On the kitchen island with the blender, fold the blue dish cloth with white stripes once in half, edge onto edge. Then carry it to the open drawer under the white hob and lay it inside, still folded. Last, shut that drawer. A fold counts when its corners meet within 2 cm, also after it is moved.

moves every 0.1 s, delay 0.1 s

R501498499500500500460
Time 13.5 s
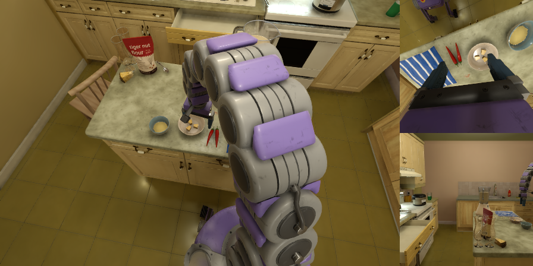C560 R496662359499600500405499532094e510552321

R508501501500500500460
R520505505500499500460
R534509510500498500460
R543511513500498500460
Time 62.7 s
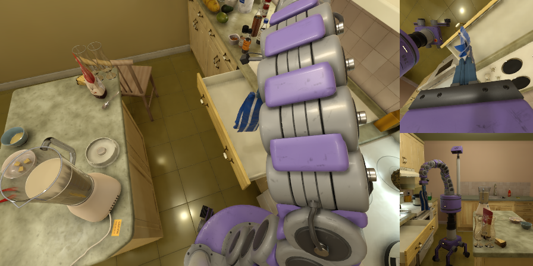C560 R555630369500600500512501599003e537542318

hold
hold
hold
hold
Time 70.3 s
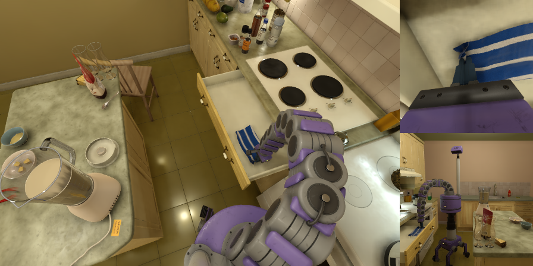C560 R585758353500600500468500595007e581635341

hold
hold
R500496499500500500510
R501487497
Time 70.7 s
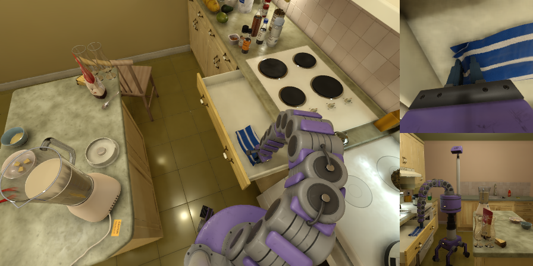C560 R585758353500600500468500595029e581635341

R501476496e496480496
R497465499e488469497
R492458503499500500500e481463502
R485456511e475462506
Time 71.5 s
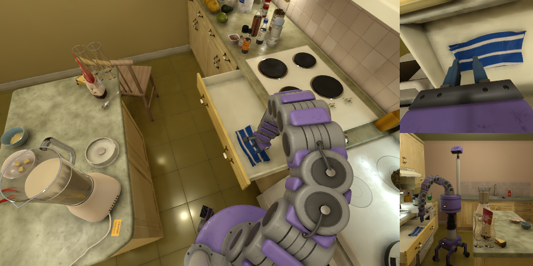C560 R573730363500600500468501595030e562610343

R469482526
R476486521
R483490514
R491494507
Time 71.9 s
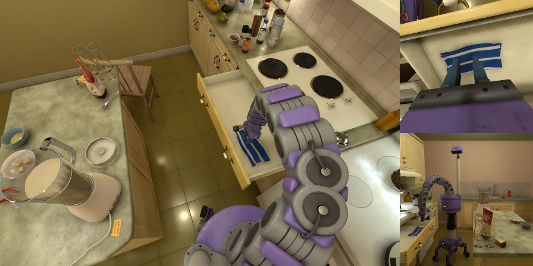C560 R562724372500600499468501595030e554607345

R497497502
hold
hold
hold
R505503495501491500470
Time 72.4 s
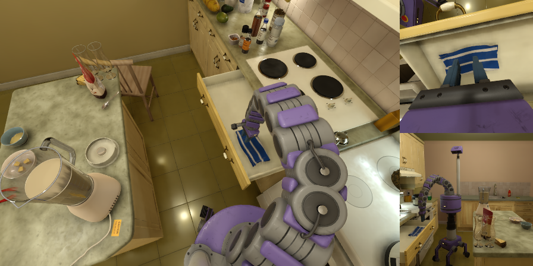C560 R561724372500600499468501595030e554607345

R509509491501482501500
R513514487501474502500
R517517484501468502500e521517491
R518518483501466502500e524520487
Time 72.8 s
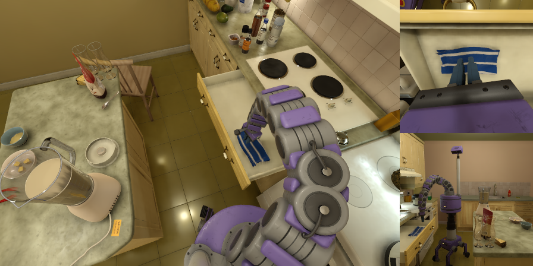C560 R566729369498600500441499581003e560612343

R518518483501465502500
R518519482501465502500
R517519482501465503500e527518492
R517518482501465503500
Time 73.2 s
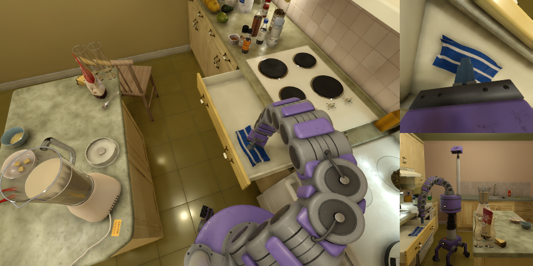C560 R573738362495600500408496540000e570620338

R518518483501465502500e527518493
R517517484501467502500
R515516485501469502500
R512512488501475501500
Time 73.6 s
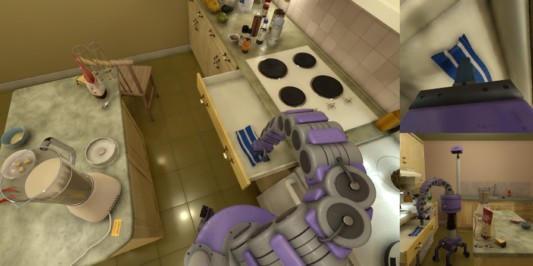C560 R580747355492600498401492490000e581628334

R509508491501483501500
R504504495501491500500
R501500498500497500500
hold
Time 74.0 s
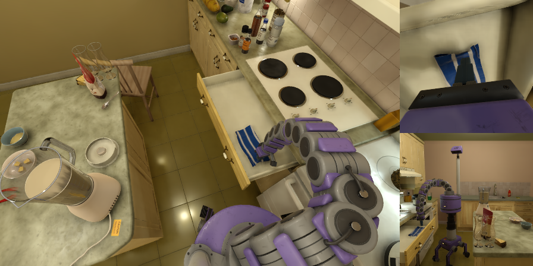C560 R583750352492600498406491467000e585631332

hold
R499507493
R498515489
R497517490
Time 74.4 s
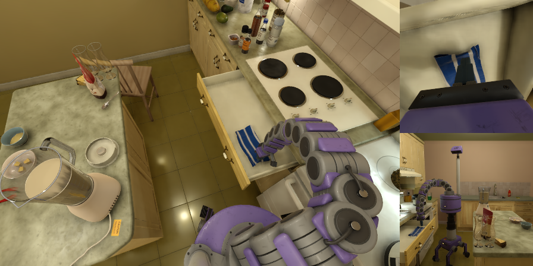C560 R584753351491600497406491468000e586634332

R495514494
R495510496
R496507498
R498503499
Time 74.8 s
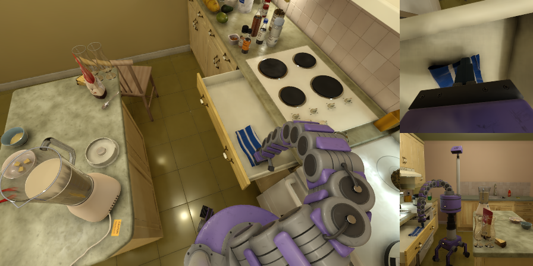C560 R582759348491600497406491468000e586638333

hold
hold
hold
R497500499500500500521
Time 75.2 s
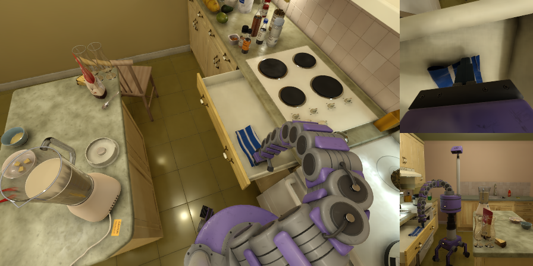C560 R582759348492600497406491468000e586638333

R495500498
R494500498
R494500498
hold
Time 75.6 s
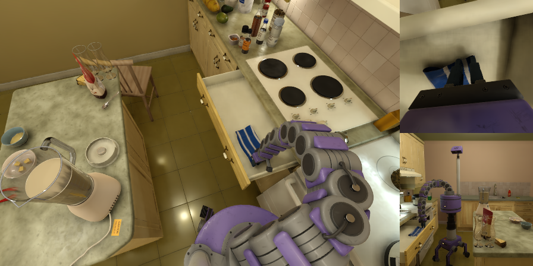C560 R580759348492600498406492468021e584638333

hold
hold
R498502498501500496500
R498502499502500492490
R500502500502500494490
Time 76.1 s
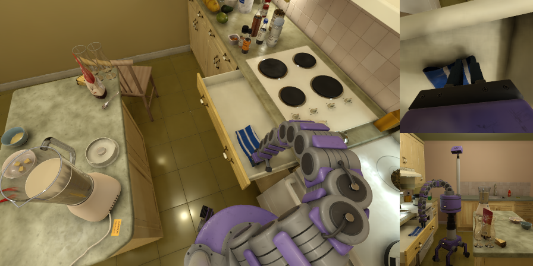C560 R580759348497600499405496468021e578637336

R502501501501500498491
R503501500
R502501499
hold
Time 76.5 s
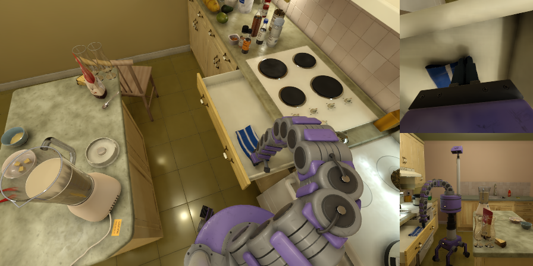C560 R581759348500600500405500468007e578637336

hold
R502489499
R501476500500502500523
R497467502500510500500e485473497
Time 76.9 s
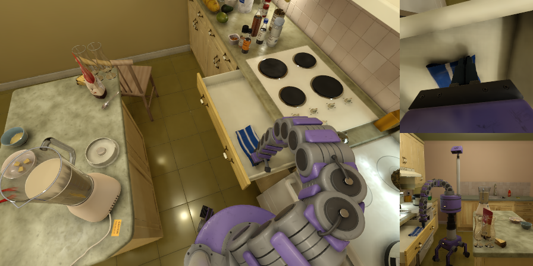C560 R581755348500600500405500469009e577633333

R492466506500520500500e479471506
R488470513500528500500
R485476514500533500500
R485479513500534500500
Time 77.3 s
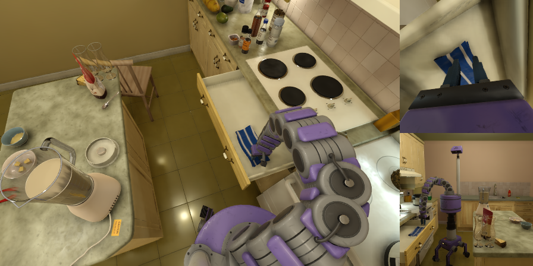C560 R576743353500600500400500507030e567622337

R486479514500535500500
R486480514500534500500
R485480514500534500500
R486480514500534500500
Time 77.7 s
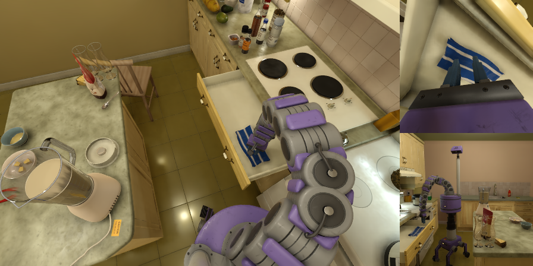C560 R571735360500600500417500556030e561614342

R488480514500534499500
R488481513500534499500
R488483511500531500500
R490486509500524501500
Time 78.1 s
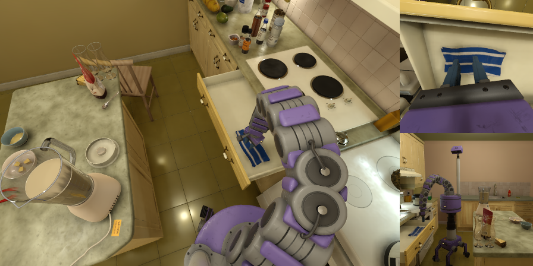C560 R565727366500600500454500589030e555608344

R494490507500517500500
R498494503500509500500
hold
hold
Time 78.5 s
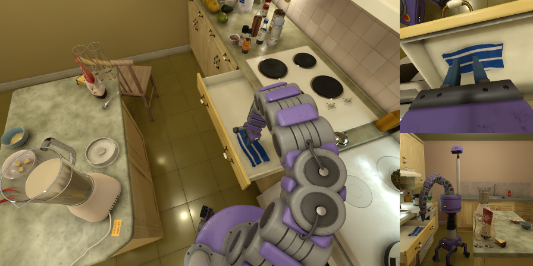C560 R564725368500600499468501595030e554606345

hold
R489498503502500496500
R478496507504500490500
R467494511505500486500
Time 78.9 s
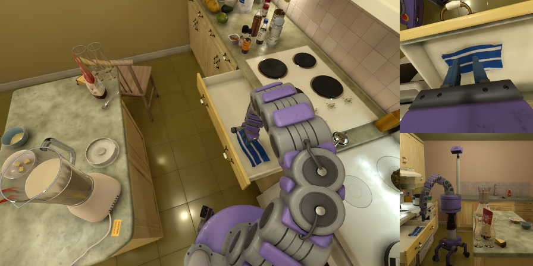C560 R558724369507600502468500595030e544606344

R462493514506500484500
R459493514507499483500e439510489
R461494513507500483500e445511493
R463498511506500483500e454516496
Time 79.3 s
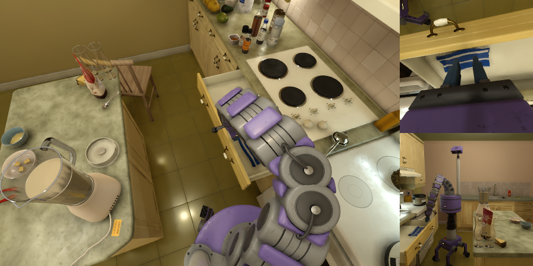C560 R541722376530595511467500594030e518609339

R469502508506500482500e463523496
R473505504507500482500e467529497
R473506504508500483500e467531499
R474508502507500483500e466535502
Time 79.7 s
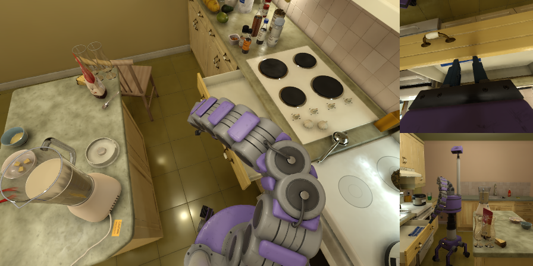C560 R528725378554582518467500595030e503621337

R474511503507500484500e467540504
R481524502506500487500e472547507
R488537502504500490500e478553508
R498540501
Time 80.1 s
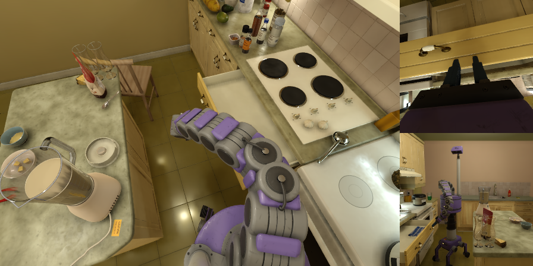C560 R520735379569568524468499595030e490639339

R508533501
R514522503
R518511503
R519503504
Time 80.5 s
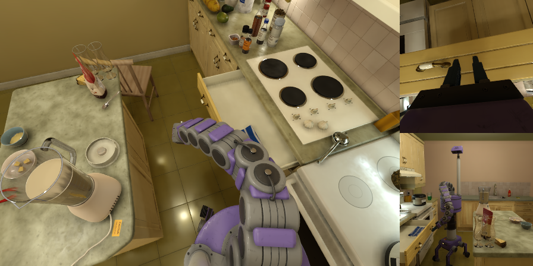C560 R525747381571567524468500595030e495651341

R519500505
R519499505
R521498506
R527498508
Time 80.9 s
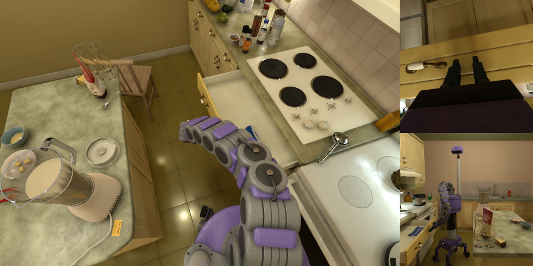C560 R533747383570567524467500595030e500651344

R534498511
R541498513
R543498514
R544498514
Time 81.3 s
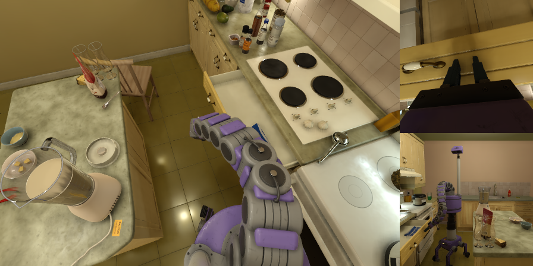C560 R549747389570567524468499595031e511650348

R543498513
R543498512
R543498513
R543498513
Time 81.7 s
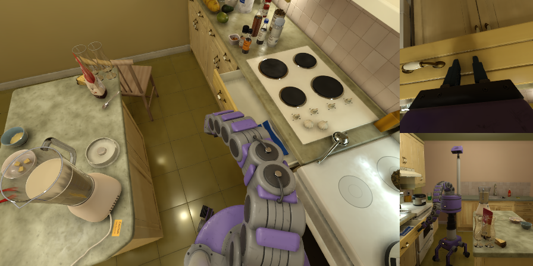C560 R567747395570567524468499595030e525651352

R542498513
R542498513
R542498513
R542498513
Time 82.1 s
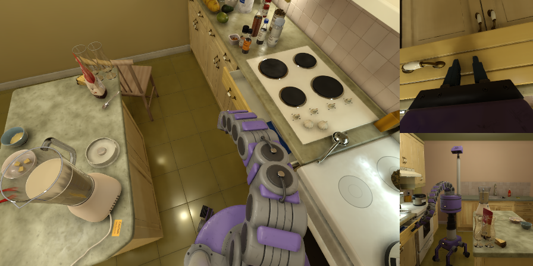C560 R585747401570567524468500595030e539653355

R540498513
R534498510500500500500
R525498508
R513499503
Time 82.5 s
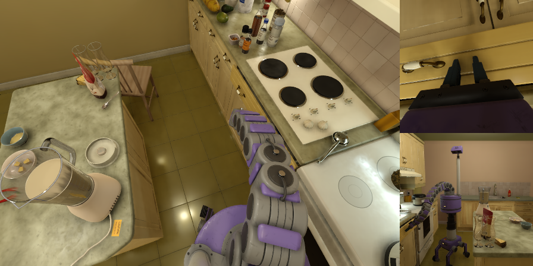C560 R600747406570567524468500595030e548656356

hold
hold
hold
hold
R501498500
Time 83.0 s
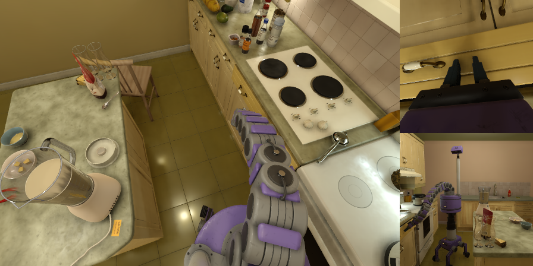C560 R601747407570567524468500595030e548657355

R503498500
R505498500
R507498501
R508498501
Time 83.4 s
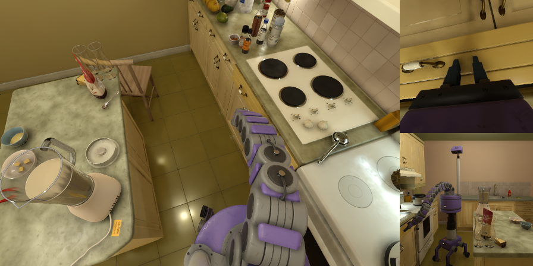C560 R602747407570567524468500595031e550657356

R507498501
R507498501
R507498501
R507498501
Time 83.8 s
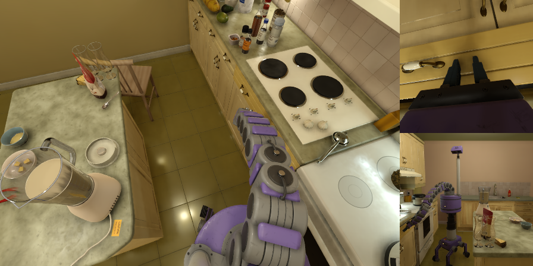C560 R605747408570567524468500595031e551658355

R506498500
R506498500
R506499500
R506499500
